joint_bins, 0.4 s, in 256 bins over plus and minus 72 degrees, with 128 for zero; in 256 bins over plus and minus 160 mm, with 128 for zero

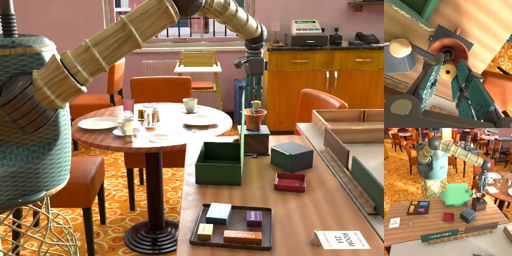R joints 125 9 41 71 -40 -69 50, 894 -23 1032, 1 1 -100, 23 97 1, 25. Torso joints 580. Base. Camera 18 -1481 1408, 37 88 -29, 92 -39 -2

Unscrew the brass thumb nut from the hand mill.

121 134 142 127 114 120 53 38 128 128 128 128
